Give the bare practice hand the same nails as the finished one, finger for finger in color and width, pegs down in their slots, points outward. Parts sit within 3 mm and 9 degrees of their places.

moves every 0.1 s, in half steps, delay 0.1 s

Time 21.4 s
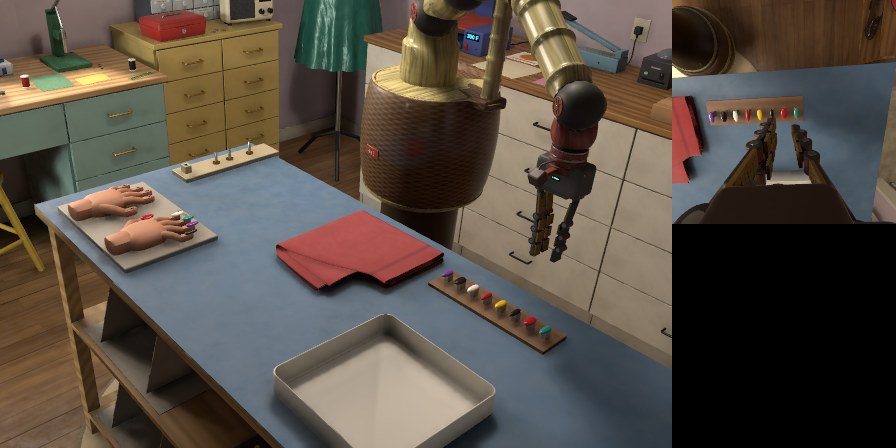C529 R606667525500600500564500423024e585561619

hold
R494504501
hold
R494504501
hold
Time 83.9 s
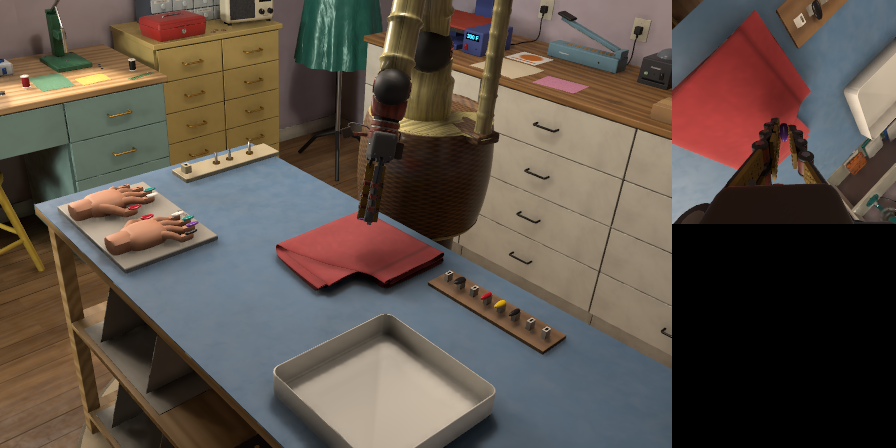C529 R523684587484591462500461408013e549539669

R381500553495550489500
R381500553495550489500
R382500556495550489500
R382498556495550489500
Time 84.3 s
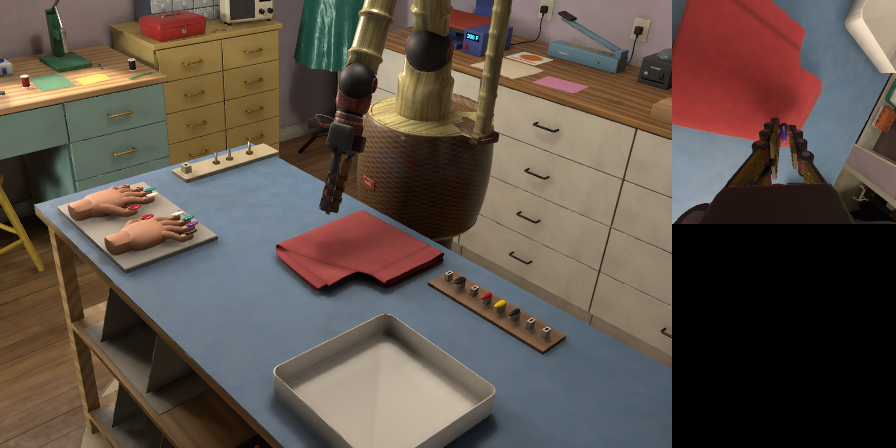C529 R501684598478591465464459416013e541540674

R383500554493552490500
R383500554493552490500
R383502554490552490500
R382502556490552490500
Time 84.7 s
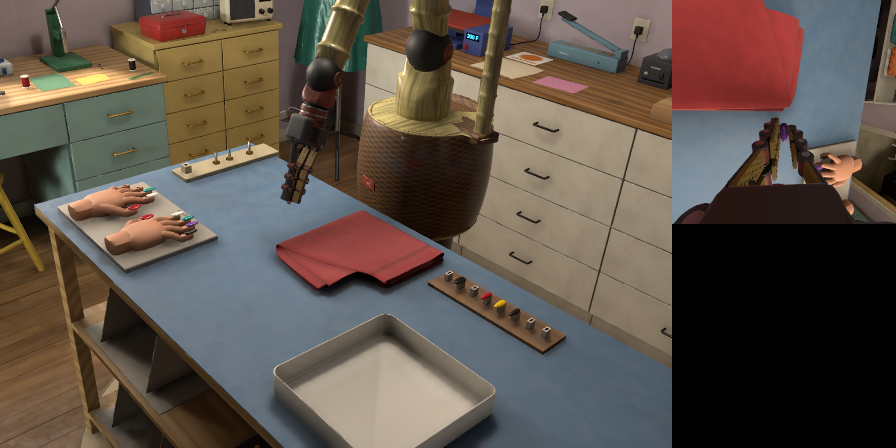C529 R479684608474591468434459437013e532541677

R383504557490554490500
R383502557489554492500
R385502555489552492500
R385502555489552492500
